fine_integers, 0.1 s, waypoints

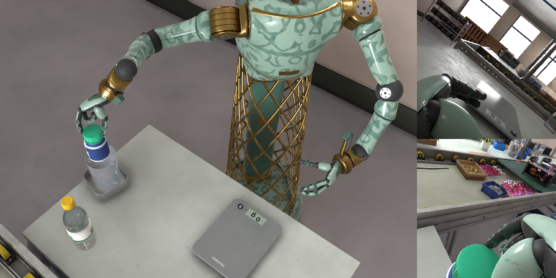R 268 -568 246, 40 -9 -91, -22 -98 0, 30, tips 13 11 104, 13 69 105, 5 38 52. L 363 14 82, -18 -98 -7, -98 17 2, 81, tips 13 11 103, 17 -89 104, 3 -89 105. Camera 1086 -331 1182, -63 6 -78, 10 99 -1
26790,-56769,24616,30138,-3352,6401,2967,1303,1122,10443,1304,6943,10543,505,3755,5246,36319,1357,8203,11348,-13287,10343,8060,1263,1096,10309,1732,-8893,10427,293,-8891,10546

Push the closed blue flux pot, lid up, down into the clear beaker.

26756,-56707,24689,30146,-3338,6362,1462,1416,2823,10150,1369,5277,10329,503,3759,5327,36293,1315,8209,11346,-13324,10356,8060,1253,1090,10330,1725,-8890,10433,300,-8901,10505
